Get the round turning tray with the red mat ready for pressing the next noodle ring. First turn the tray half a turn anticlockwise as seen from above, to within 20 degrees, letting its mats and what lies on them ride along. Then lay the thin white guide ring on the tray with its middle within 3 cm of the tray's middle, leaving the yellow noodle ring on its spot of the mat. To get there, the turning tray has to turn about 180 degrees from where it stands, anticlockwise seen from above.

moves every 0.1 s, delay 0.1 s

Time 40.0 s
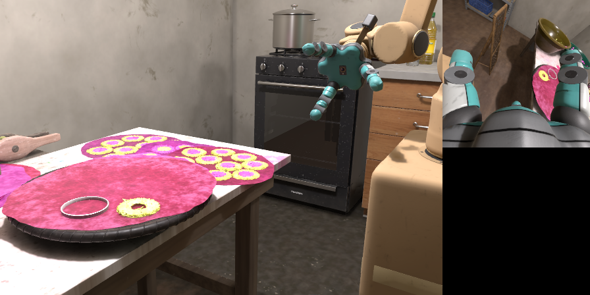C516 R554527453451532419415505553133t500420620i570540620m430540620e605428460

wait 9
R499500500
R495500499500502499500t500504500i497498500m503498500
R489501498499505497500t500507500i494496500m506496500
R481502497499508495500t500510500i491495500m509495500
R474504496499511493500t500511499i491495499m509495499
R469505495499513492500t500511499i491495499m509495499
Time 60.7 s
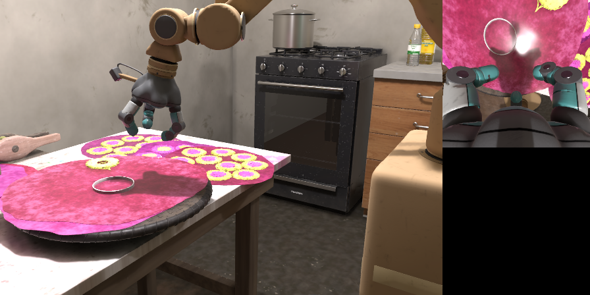C516 R463552469473596505569516571062t500458616i536521616m464521616e562445451

R512487498501501505500
R505494499
hold
R500500500
hold
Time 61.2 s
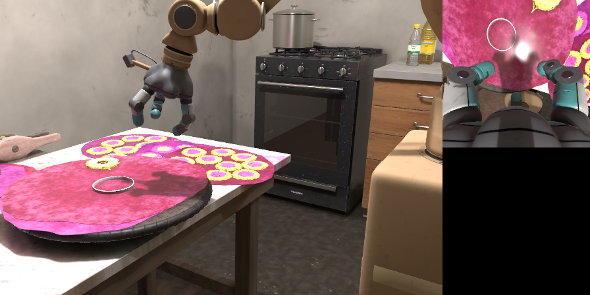C516 R467548468467594506569520570074t500453620i541524620m459524620e570439449

hold
hold
hold
hold
hold
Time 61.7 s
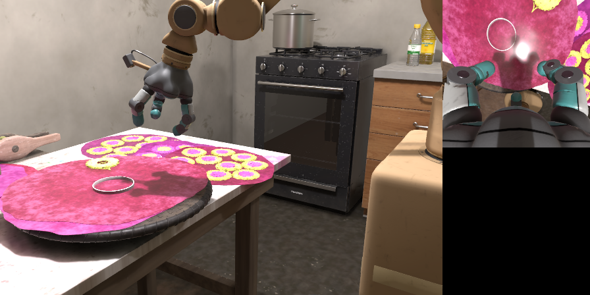C516 R467548468467594506569520570074t500453620i541524620m459524620e570439449

hold
hold
hold
hold
hold
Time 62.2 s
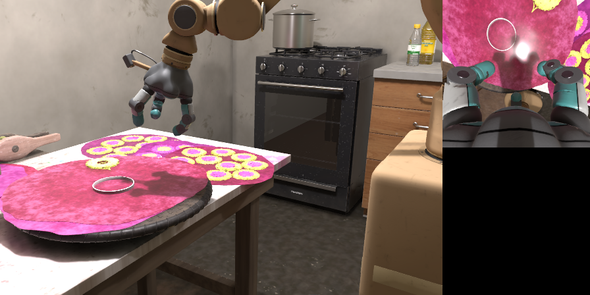C516 R467548468467594506569520570074t500453620i541524620m459524620e570439449

done
